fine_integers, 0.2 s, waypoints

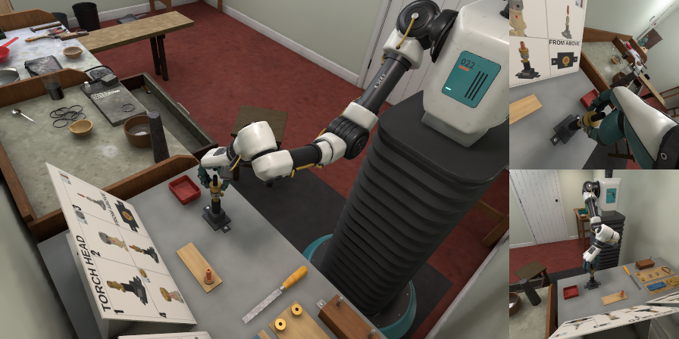R 563 -302 156, -1 0 -100, 40 -92 0, 26, tips 11 27 123, 25 68 125, 7 69 125, -10 43 56, -22 42 51. Base. Camera 887 204 828, -47 -52 -71, -78 62 6
56347,-30182,15616,-30724,-6409,80,2583,1067,2735,12349,2485,6758,12525,671,6879,12483,-1044,4263,5586,-2185,4187,5097,0,0,0

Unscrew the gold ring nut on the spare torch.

56246,-30238,15659,-25066,-18903,0,1083,1490,4077,11992,2286,5869,12330,671,6079,12283,-1067,4291,5549,-2143,4183,5098,-18,51,8
